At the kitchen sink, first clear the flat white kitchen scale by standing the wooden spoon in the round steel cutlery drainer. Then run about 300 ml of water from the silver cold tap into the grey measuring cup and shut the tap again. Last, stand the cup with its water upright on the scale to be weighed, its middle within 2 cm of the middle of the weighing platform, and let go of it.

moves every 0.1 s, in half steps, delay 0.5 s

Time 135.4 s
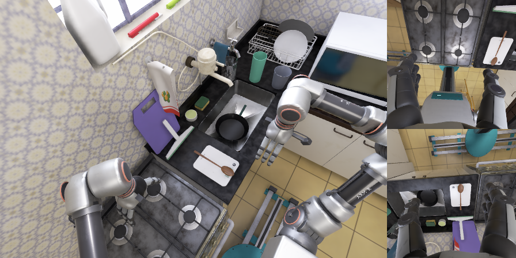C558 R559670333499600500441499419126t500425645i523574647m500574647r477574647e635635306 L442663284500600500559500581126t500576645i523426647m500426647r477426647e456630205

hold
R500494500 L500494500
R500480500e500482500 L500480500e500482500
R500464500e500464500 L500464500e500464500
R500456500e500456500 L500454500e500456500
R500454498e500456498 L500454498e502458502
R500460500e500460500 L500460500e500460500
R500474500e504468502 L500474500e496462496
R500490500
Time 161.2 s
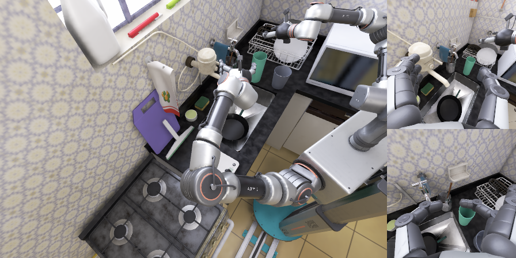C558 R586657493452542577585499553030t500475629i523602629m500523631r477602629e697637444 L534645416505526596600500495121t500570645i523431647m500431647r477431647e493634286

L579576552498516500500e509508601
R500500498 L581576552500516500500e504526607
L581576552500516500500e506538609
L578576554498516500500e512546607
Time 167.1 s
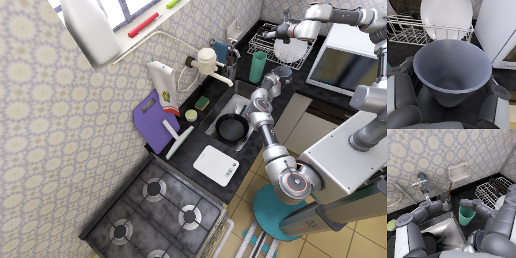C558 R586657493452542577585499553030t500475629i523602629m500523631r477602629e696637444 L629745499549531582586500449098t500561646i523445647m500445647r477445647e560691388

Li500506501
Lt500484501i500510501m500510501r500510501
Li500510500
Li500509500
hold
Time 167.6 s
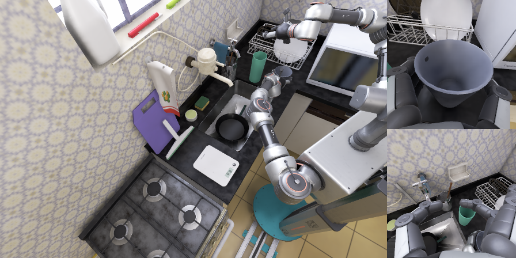C558 R586657493452542577585499553030t500475629i523602629m500523631r477602629e696637444 L629745499549531582586500449095t500559645i523447646m500447646r477447646e560691388

Rt500495500m500505500 L496492496
Rt500490501m500510501 L491478487
R484498495500504500500 L479472480500498500500
R459496485500512500500 L464472473500496500500
R428496475500520500500m500503500 L448476466500494498500
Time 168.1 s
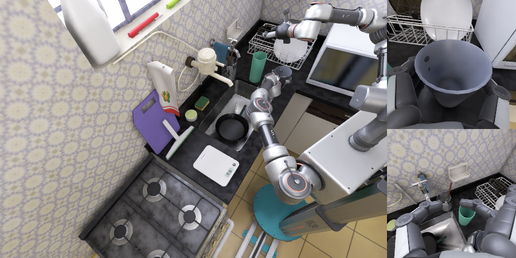C558 R586657493452542577585499553030t500475629i523602629m500523631r477602629e696637444 L629745499549531582586500449092t500558645i523449647m500449647r477448647e560691388

R404494467500526500500 L433478461500492498500
R392492464500528500500e350466465 L423480460500490498500
R390494466500530500500e341476453 L418482464500486500500e419522458
R397502477500530500500 L412482470500480500500e427524457
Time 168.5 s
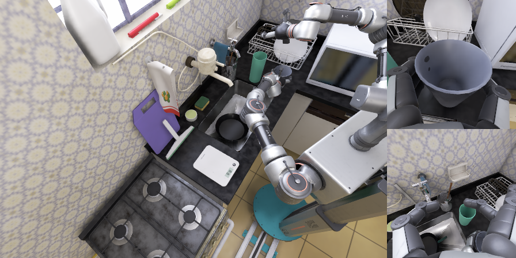C558 R584657493454542578586500551046t500467630i523602629m500531632r477602629e695636444 L626741496547531582586501450092t500558645i523449647m500449647r477448647e553691387

R408514495502526500500 L405482477500474500500e435528455
R428524519502518500500 L401482489500468500500e449526460
R457534541502510500500 L402484501500464500500e466524470
R482536553 L409486510500462500500e481520481
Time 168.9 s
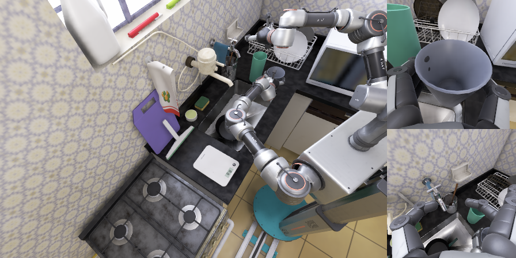C558 R566656487468543584593500536050t500465630i523602629m500533632r477602629e668630440 L612737488543531585589500455092t500558645i523449647m500449647r477449647e533697379

R494534554 L419488516500462500500e496514494
R497532548 L426488523500462500500e508498507
R495528540 L430490527500462500500e514442525
R494524534 L434490527500462500500e520420531
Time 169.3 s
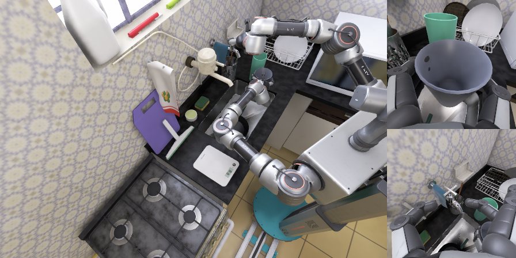C558 R545660486485543589599500516050t500465630i523602629m500533632r477602629e638633430 L588732483522531592597500477092t500558645i523449647m500449647r477449647e519703370

R496522530 L440486528500464500500e530446530
R498518528500500502500 L452490523500470500500e525472520
R496520526 L465494518498478502500e525486518
R495516518 L477496512498486502500e519490513
